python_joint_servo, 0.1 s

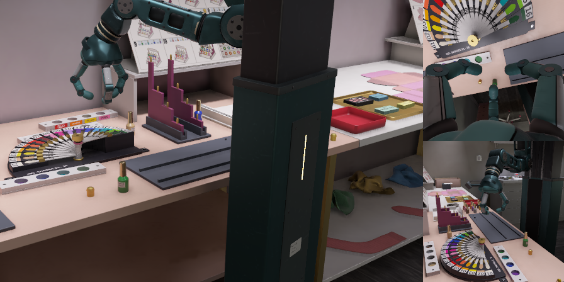R joints -23 -17 121 6 -63 172, 319 114 168, 0 0 -100, -86 -52 0, 45, tips 0 -31 136, 27 15 136, -27 15 137. Torso joints 835. Base. Camera -741 1040 564, 58 -74 -33, -78 -63 4
arm.servo_j([-0.408, -0.305, 2.105, 0.096, -1.105, 2.996])
arm.gripper.move(0.045)
arm.move_thumb(0.000, -0.031, 0.136)
arm.move_index(0.027, 0.015, 0.136)
arm.move_middle(-0.027, 0.015, 0.137)
torso.move(0.835)
base.move(0.000, 0.000, 0.000)

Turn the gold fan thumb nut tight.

finish()
